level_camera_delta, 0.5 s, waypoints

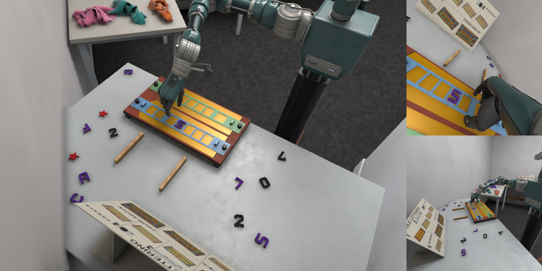R -60 828 753, 0 100 -1, -56 -1 -83, 32, tips 15 14 125, 15 79 125, 6 43 74, -10 40 66, -22 39 60. Base. Camera 886, 5 79 61, 100 -6 0

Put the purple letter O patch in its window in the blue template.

R386499647501552500501t500500500i500500500m500500500r500500499l501500500 B500500500
